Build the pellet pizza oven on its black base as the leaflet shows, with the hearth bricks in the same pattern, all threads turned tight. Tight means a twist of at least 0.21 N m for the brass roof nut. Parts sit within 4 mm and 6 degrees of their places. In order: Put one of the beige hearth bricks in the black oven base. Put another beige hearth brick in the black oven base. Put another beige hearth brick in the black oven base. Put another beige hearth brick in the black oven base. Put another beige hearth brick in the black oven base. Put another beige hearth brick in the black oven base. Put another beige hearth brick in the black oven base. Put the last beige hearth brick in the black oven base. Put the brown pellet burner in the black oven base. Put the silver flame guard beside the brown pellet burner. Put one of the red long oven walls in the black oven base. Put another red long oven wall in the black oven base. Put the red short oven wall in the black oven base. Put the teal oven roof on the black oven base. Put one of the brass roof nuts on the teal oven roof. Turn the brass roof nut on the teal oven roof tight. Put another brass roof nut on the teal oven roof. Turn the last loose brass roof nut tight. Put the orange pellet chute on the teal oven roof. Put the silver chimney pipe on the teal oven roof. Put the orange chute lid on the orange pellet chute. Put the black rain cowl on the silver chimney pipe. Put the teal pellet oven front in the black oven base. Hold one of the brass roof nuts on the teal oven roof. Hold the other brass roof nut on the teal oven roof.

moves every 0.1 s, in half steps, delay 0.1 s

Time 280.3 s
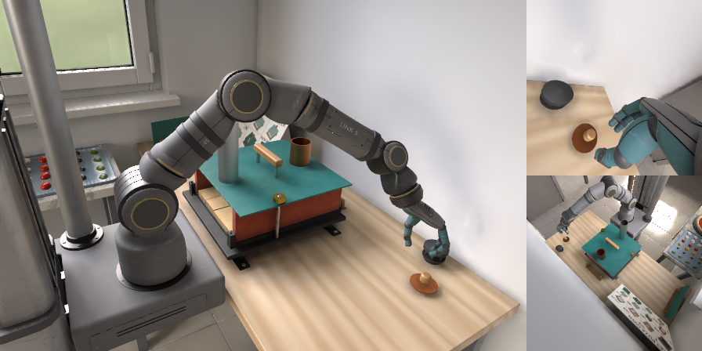C529 R593627402500600499588500452036t513515604i517564605m503564605e497549408

R529556489
hold
R505512498
hold
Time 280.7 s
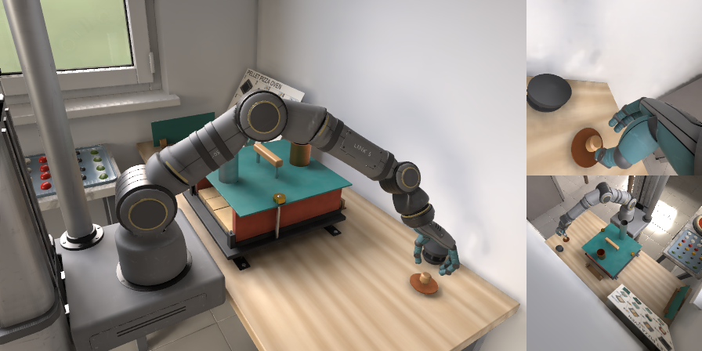C529 R597634401500600500587501451036t513515604i517564605m503564605e501555408

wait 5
R497498501
hold
hold
hold
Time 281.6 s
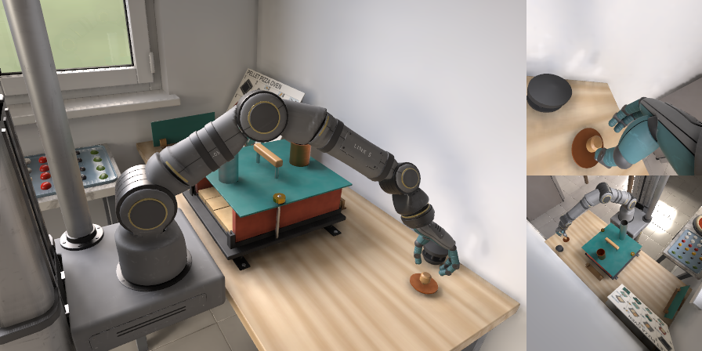C529 R597634401500600500587500451036t513515604i517564605m503564605e501555408

R500512500
R500526500
R500538500500502500500
R500542500
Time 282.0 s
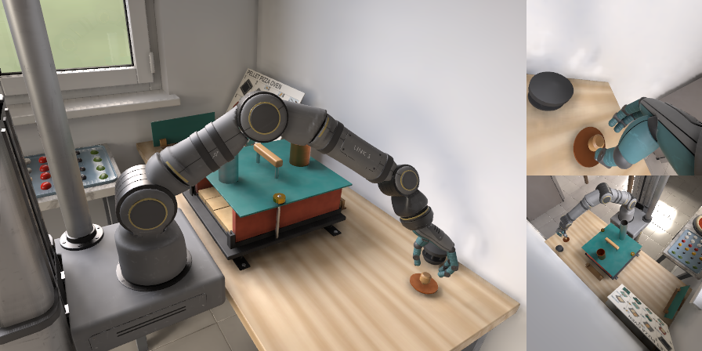C529 R597636401500600500587500451036t513515604i517564605m503564605e501555408

R498536499
R498530499t500503500i500498500m500497500
R498520499t500505500i500496500m500495500
R501512498t500505500i500496500m500495500
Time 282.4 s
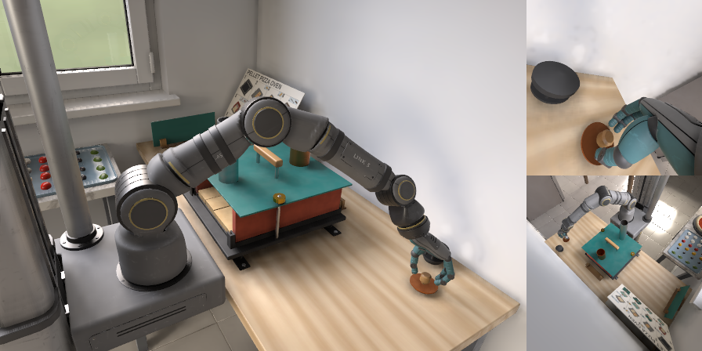C529 R597642401500600500587500450032t513517604i517562605m503561605e503558409

R501506498t500504500i500496500m500495500
Rt500504500i500496500m500495500
Rt500504500i500496500m500495500
Rt500504500i500496500m500495500
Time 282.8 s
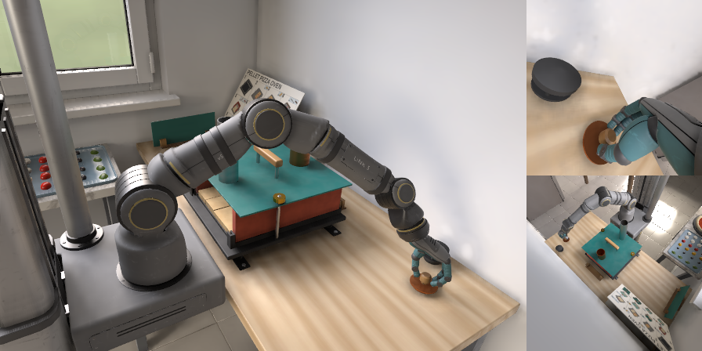C529 R597643401500600500587500450022t513522604i517557605m503555605e503559410

Rt500504500i500496500m500495500
Rt500504500i500496500m500495500
Rt500501500i501500500m500499500
Rt501509497i500495498m500498498
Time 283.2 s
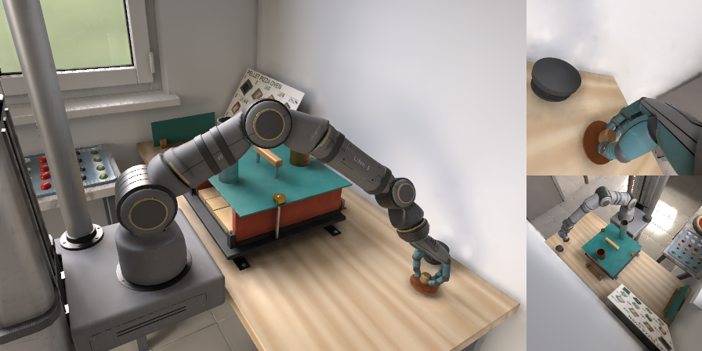C529 R597643401500600500587500450017t513523605i518554605m503552606e503559410

Rt501518494i499490496m500496497
Rt502523491i499486495m500493496
Rt502521492
Ri500486495m501493497
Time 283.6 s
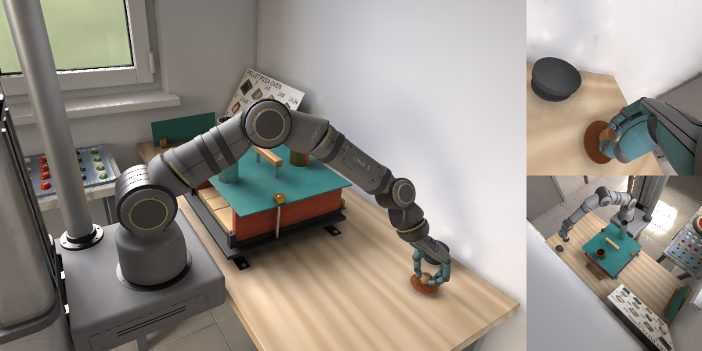C529 R597643401500600500587500450014t513526604i518554605m503551604e503559410

hold
hold
R500484500
R497466503498498499500
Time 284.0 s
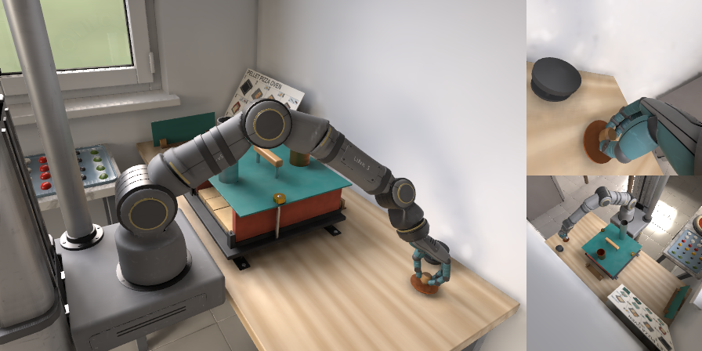C529 R597643401500600500587500450014t513526604i519554605m504552605e503559410

R485436519498492499500
R468414538500486500500
R448406562500480500500
R434410580500478500500
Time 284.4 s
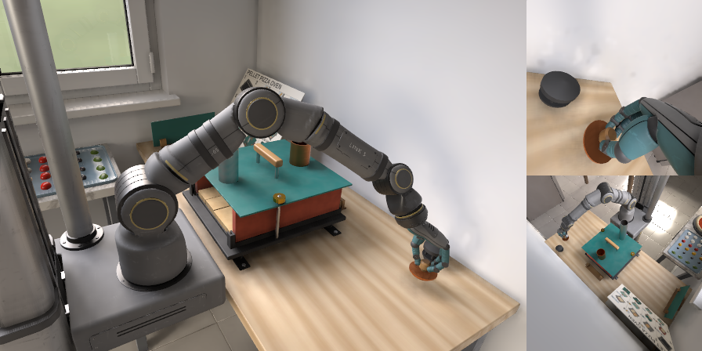C529 R594633404500600500589500454014t513526604i519554605m504552605e500554410

R424418593500476500500
R419426600499476502500
R415430602499476502500
R414434604501476503500
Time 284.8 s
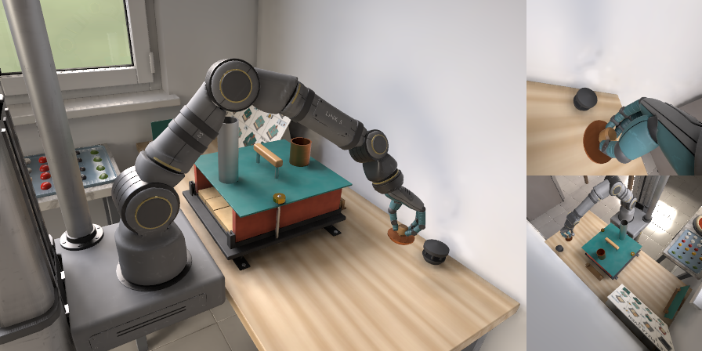C529 R581619420500600499595499468014t513526604i519554605m504552605e485540411

R414434604502476501500
R415434602502476501500
R415434602500476500500
R415434602499476502500
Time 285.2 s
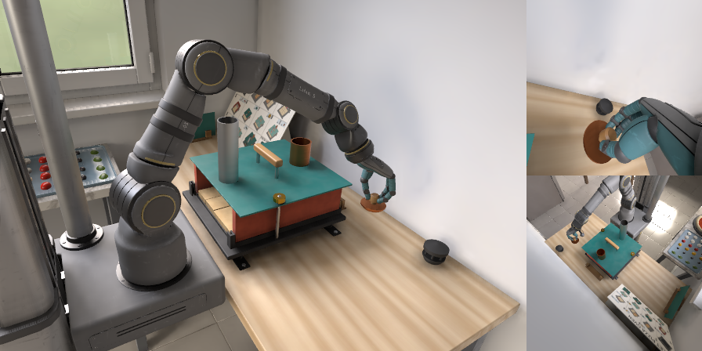C529 R567609437501600500598499480014t513526604i519554605m504552605e473533410

R414434604499476502500
R416434605499476502500
R417434603500476500500
R417434603500474500500
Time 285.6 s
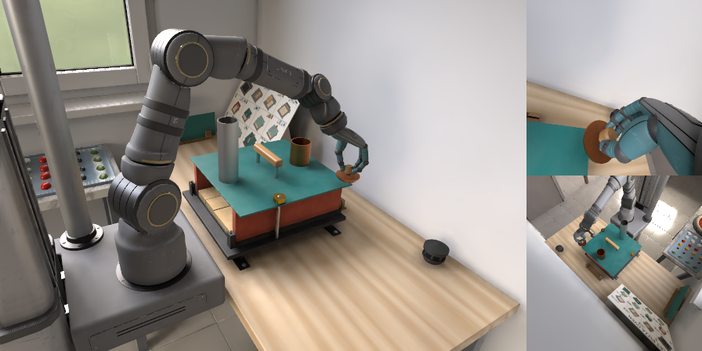C529 R553598453500600499600500493014t513526604i519554605m504552605e466530408

R415434602500474500500
R414436604502474501500
R414444604501476503500
R419458600501478503500
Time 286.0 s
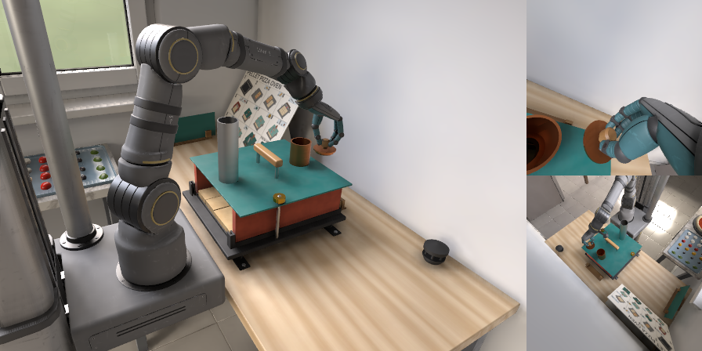C529 R541590467501600500600499506014t513526604i519554605m504552605e462529407

R433488582499480502500t503520493i498485495
R449514561500484500500
R471522535
hold
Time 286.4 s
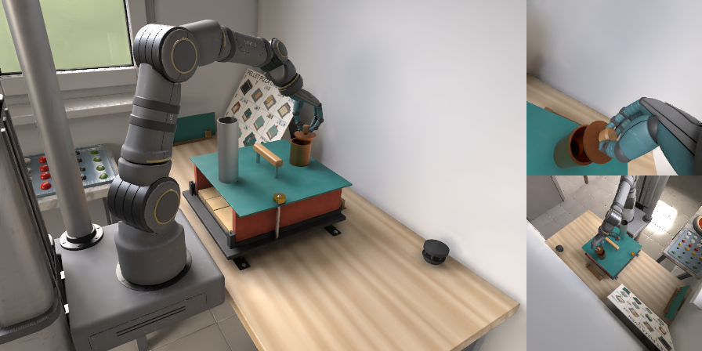C529 R531588480500600499599500516014t513526604i518554605m504551605e461529409

R496506505
hold
hold
hold
hold
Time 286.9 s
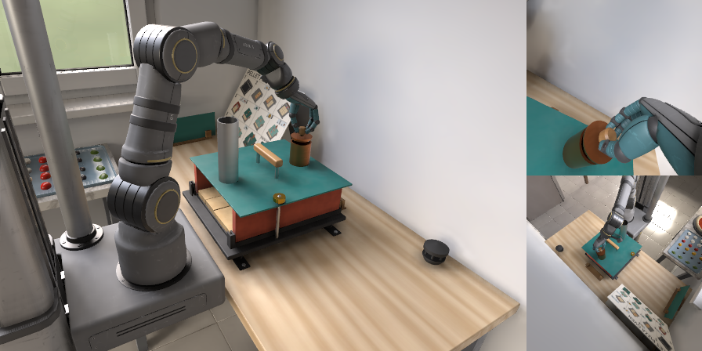C529 R529589482500600500599500517014t514526604i518554605m504551604e460530410

hold
R503498497
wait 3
R503500499
hold
hold
R501502498502500501500
R501506498504500500500
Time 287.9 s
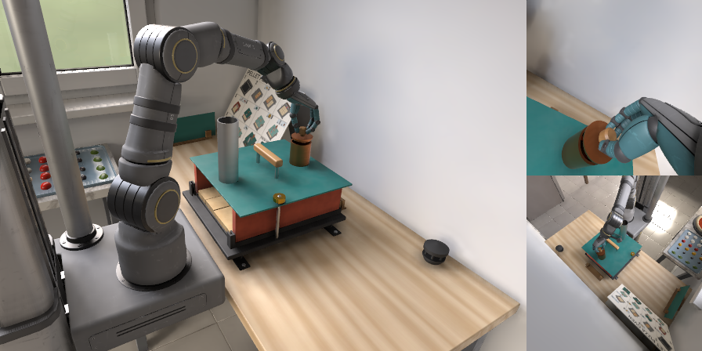C529 R530589481500600500599500517014t514526604i518554605m504551604e460530410

R502510496
R502512496
R501512498
R501510498
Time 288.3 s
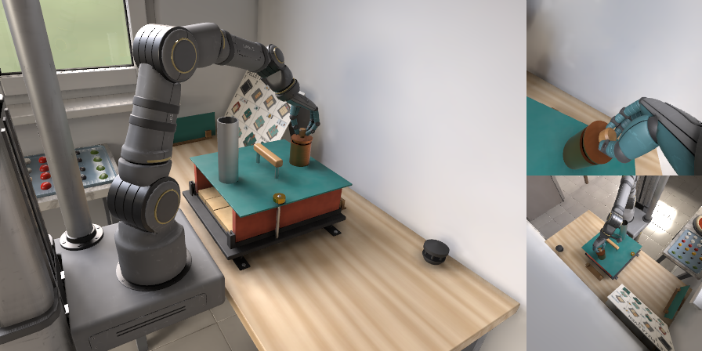C529 R530591481500600502599499517014t514526604i518554605m504551604e460529410

Rt502521492m500494498
hold
hold
hold
